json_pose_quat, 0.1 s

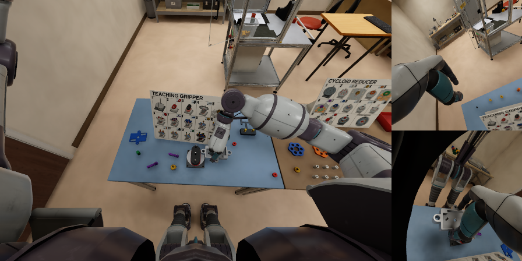R 316 -96 169, -3 0 -100, -87 49 3, 42, tips 22 15 153, 21 99 155, 9 56 78. L 663 182 651, 0 0 -100, -100 0 0, 12, tips 22 -35 154, 23 -81 155, 9 -54 93. Base. Head 0 60. Camera 100 0 747, 50 0 -87, 0 -100 0
{"right": {"position": [0.316, -0.096, 0.169], "rotation": [0.013, 0.505, -0.863, -0.008], "gripper": 0.042, "thumb": [0.022, 0.015, 0.153], "index": [0.021, 0.099, 0.155], "middle": [0.009, 0.056, 0.078]}, "left": {"position": [0.663, 0.182, 0.651], "rotation": [0.001, 0.707, -0.707, -0.001], "gripper": 0.012, "thumb": [0.022, -0.035, 0.154], "index": [0.023, -0.081, 0.155], "middle": [0.009, -0.054, 0.093]}, "base": [0.000, 0.000, 0.000], "head": [-0.001, 1.051]}

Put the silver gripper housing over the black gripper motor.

{"right": {"position": [0.328, -0.042, 0.182], "rotation": [0.011, 0.505, -0.863, -0.010], "gripper": 0.026, "thumb": [0.023, 0.034, 0.151], "index": [0.024, 0.081, 0.153]}, "left": {"rotation": [0.002, 0.707, -0.707, -0.001]}}
